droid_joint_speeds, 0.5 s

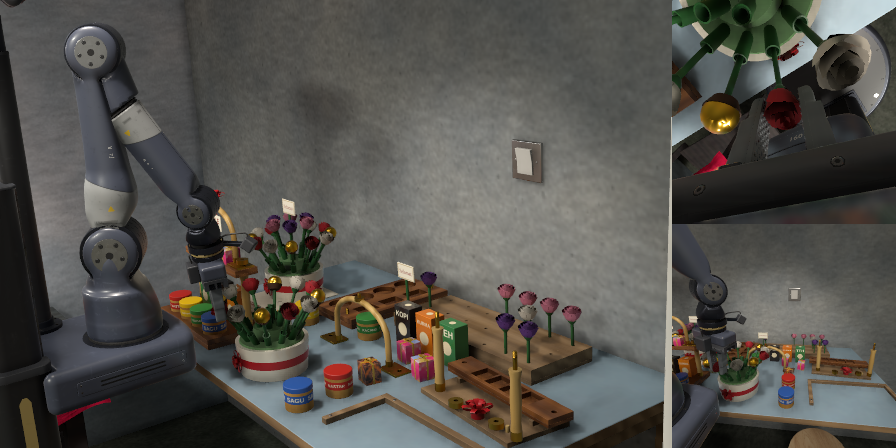R joints 31 7 141 17 29 155, 230 -65 972, 13 8 -99, -34 -93 -12, 27. Torso joints 575. Base. Camera -514 -1550 1557, 56 79 -25, 81 -59 -7

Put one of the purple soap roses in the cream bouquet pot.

[-0.02, -0.02, -0.01, -0.04, 0.03, 0.06, 0.64, 0.000, 0.000, 0.000, 0.000]
